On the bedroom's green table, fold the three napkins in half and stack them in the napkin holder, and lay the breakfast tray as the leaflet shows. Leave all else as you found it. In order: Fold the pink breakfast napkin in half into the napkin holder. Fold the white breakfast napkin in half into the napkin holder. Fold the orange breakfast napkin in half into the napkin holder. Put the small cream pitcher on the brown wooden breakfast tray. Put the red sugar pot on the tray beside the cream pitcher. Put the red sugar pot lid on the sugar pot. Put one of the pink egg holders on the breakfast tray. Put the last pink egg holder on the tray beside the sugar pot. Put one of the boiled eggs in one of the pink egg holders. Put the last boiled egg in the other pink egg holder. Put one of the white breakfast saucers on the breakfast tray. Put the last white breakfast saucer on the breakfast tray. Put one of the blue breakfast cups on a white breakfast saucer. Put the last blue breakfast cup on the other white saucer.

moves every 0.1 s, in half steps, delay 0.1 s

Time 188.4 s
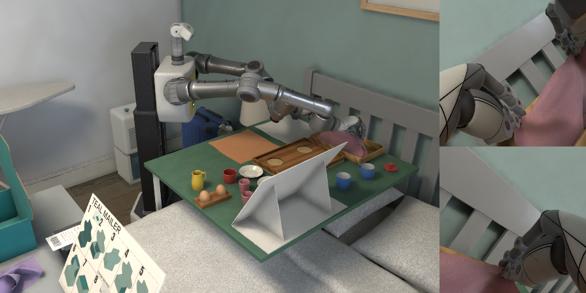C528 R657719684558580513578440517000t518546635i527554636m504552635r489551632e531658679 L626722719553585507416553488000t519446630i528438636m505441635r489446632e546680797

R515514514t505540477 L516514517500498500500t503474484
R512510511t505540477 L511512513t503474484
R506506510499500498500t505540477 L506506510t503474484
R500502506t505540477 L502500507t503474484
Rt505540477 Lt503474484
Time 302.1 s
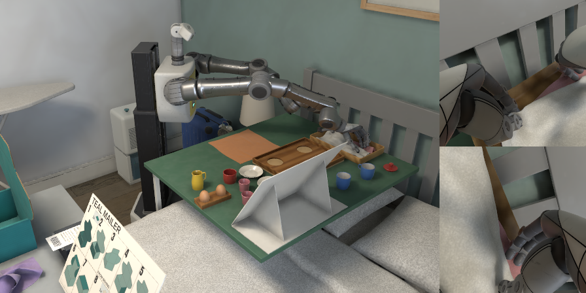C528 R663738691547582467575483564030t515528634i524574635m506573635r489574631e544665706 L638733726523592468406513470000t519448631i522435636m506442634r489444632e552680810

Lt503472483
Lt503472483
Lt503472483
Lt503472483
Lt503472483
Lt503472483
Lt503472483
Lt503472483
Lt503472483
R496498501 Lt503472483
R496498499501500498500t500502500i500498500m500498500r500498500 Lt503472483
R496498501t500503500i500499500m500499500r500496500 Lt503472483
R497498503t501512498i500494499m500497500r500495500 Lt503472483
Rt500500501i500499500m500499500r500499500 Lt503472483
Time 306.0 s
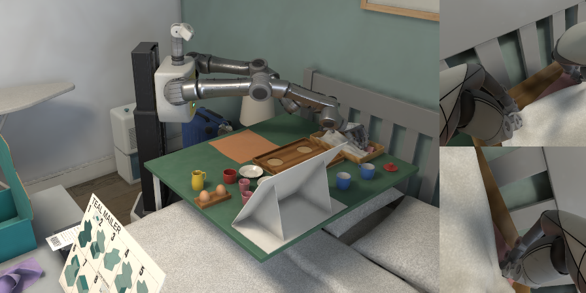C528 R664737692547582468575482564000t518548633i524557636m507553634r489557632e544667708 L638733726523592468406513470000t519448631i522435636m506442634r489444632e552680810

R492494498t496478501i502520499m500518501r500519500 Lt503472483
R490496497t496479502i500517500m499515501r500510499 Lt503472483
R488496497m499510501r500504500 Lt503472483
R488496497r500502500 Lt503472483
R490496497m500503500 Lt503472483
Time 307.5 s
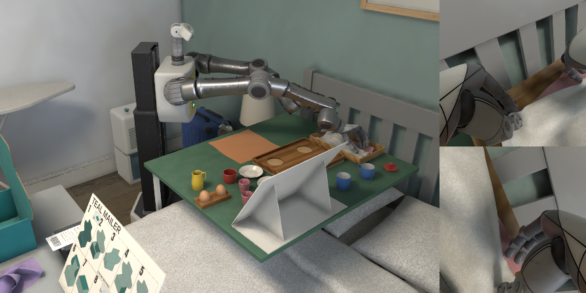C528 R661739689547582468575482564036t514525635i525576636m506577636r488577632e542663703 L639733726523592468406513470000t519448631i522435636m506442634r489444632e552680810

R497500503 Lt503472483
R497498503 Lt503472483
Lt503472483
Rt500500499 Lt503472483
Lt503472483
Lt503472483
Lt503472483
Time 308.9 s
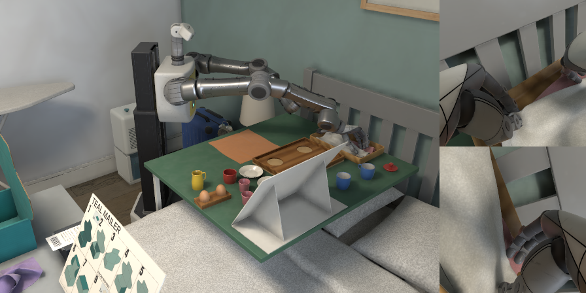C528 R661739689547582467575483564035t514525634i525576636m506577636r488577632e543664704 L638733726523592468406513470000t519448631i522435636m506442634r489444632e552680809

R494500500t501512498i499492498m500496499r500494500 Lt503472483
Rt502526493i498485496m500492497r500494500 Lt503472483
R494498500t504537486i498479493m500488496r500495500 Lt503472483
R494498498t503529487i498483494m500489497r500496500 Lt503472483
R492496498t500516493i499488496m500493498r500495500 Lt503472483
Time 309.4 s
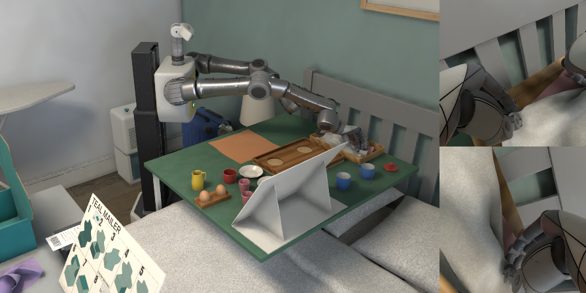C528 R660740689547582467575483564000t519551627i524562633m506564632r489569632e542664703 L639734726523592468406513470000t519448631i522435636m506442634r489444632e552680809

Rt500511495i499488496m500496500r500495500 Lt503472483
R494498500t499505499i499487496r500495500 Lt503472483
R492500498t498503500m500499501r500496500 Lt503472483
Rt498502501i498488497m500499501r500496500 Lt503472483
R492498500t498501501i499489497r500496500 Lt503472483
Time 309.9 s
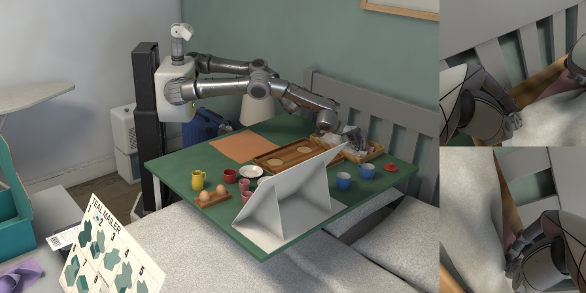C528 R659740688547582467575483564000t519552628i524562634m506560632r489562632e542663702 L638734726523592468406513470000t519448631i522435636m506442634r489444632e552680809

R493496502t499503499i499490497 Lt503472483
R494496500t499505498i499489496m500498500r500497500 Lt503472483
R492496500t499506498 Lt503472483
R492496498t501517492i497483493m500495498 Lt503472483
R492496498t502523487i496480491m499493497r500499500 Lt503472483
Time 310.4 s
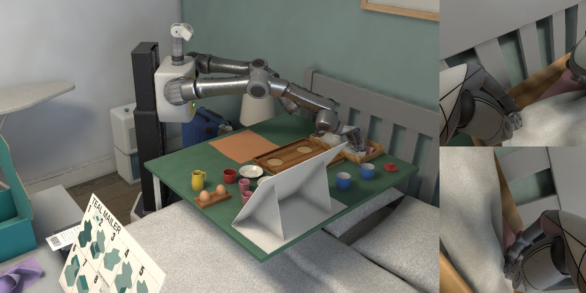C528 R658739688547582467575483564000t519551629i525560635m506558633r489557632e541661701 L638733726523592468406513470000t519448631i522435636m506442634r489444632e552680810

R492496500t502524487i496479490m499493497r500499500 Lt503472483
Rt502524487r500498500 Lt503472483
Rt501519489i494480491m500496499 Lt503472483
Rt501519489i493479491r500498500 Lt503472483
Rt501519489i493478490r500498500 Lt503472483
Rt501519490m500498500 Lt503472483
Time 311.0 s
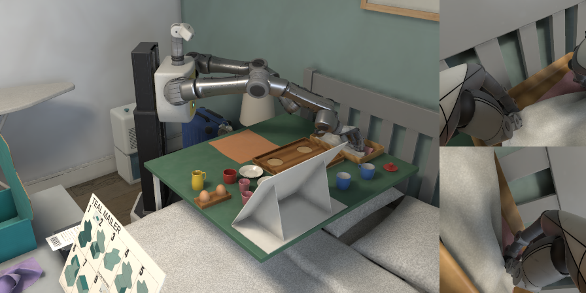C528 R658739687547582467575483564000t520557628i528559635m506551631r489555632e541660700 L638733726523592468406513470000t519448631i522435636m506442634r489444632e552680810

Rt501519489r500498500 Lt503472483
Rt501516492i492481492 Lt503472483
Rt501519489i491479491m500497499r500498500 Lt503472483
Rt502521487i491478490 Lt503472483
Rt502522487i490478490m500497499 Lt503472483
R498498501t502522487 Lt503472483
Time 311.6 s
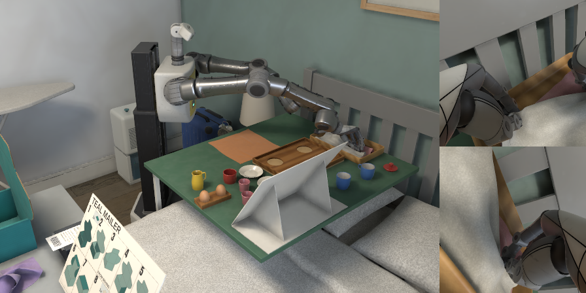C528 R658739688547582467575483564000t520558629i529558636m506548631r489552632e541660700 L638733726523592468406513470000t519448631i522435636m506442634r489444632e552680809

R498492501t502522487i492475489m500498499 Lt503472483
R498490501t502522486i491475488m500498499 Lt503472483
R498488501t501519489i492476489 Lt503472483
R498486501t502523486i492473487m500498499 Lt503472483
R497488503t502523486m500498499 Lt503472483
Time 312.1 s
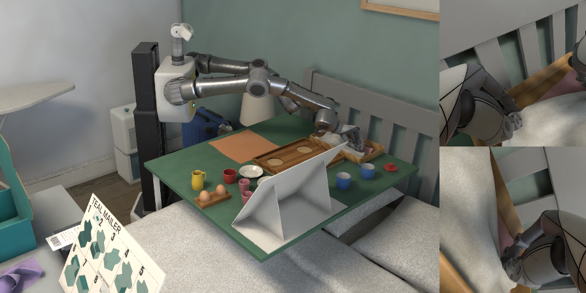C528 R658738687547582467575483564000t520558629i528559637m506547630r489552632e541659701 L638734726523592468406513470000t519448631i522435636m506442634r489444632e552680810

Rt502523485 Lt503472483
Rt502523485 Lt503472483
Rt502523485i492473487 Lt503472483
R495496503t501519488i493477489m500501500r500502500 Lt503472483
R495492503t498499499i496492496m501510503r500512501 Lt503472483
R498490501t495476504i499510499m501523505r500522500 Lt503472483
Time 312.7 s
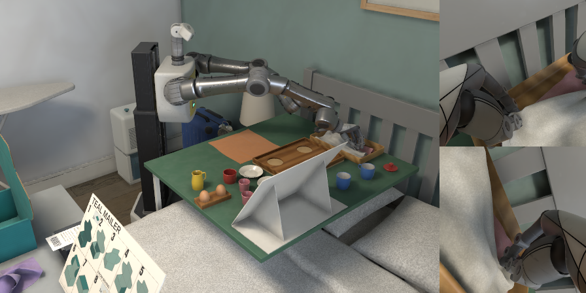C528 R658737688547582467575483564000t520557629i527560637m506548630r489553632e541658701 L639734726523592468406513470000t519448631i522435636m506442634r489444632e552680810

R498490501t495471505i498516499m501527505r500522500 Lt503472483
R498492501t495471505i499514500m500519503r500514499 Lt503472483
R496494499i499509500m500510501 Lt503472483
R497496497m500504500 Lt503472483
R497496495499502502500r500501500 Lt503472483
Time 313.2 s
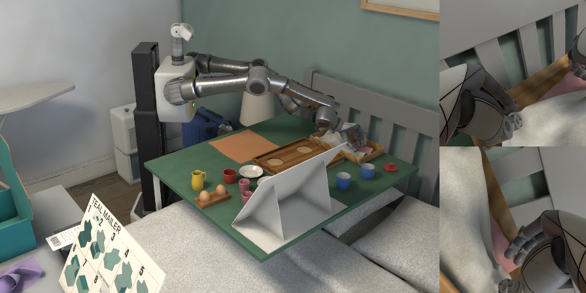C528 R658735687547582467575483564034t514526634i525576636m507576636r488577631e541658701 L639733726523592468406513470000t519448631i522435636m506442634r489444632e552680810

R499498496t500499500 Lt503472483
R499496498 Lt503472483
R497498495 Lt503472483
R497498495 Lt503472483
R497498495498502499500 Lt503472483
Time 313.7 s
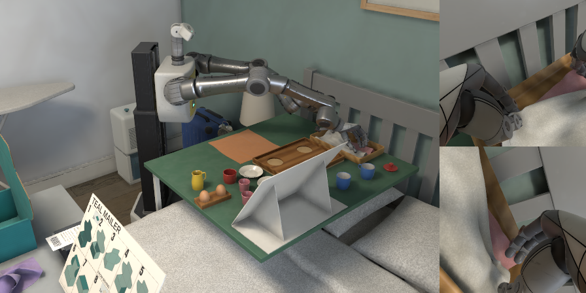C528 R658735685546582467575484564037t514525634i525577636m507577636r488578631e541659701 L638733726523592468406513470000t519448631i522435636m506442634r489444632e552680810

R497496495 Lt503472483
R499496498499502502500 Lt503472483
R497498495 Lt503472483
R497500497 Lt503472483
R496502499 Lt503472483
